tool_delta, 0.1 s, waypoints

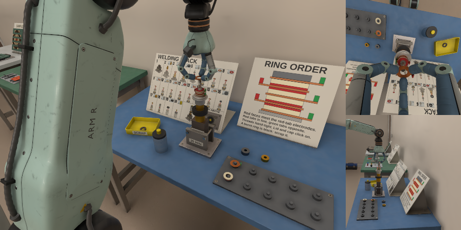R 64 268 587, 0 100 0, -58 0 82, 24, tips 0 -19 132, 18 11 132, -17 10 132. Base. Camera 559, -5 57 82, 100 8 0

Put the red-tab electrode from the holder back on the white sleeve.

R500498529491484498497t500501500i498500499m501500500 B500500500
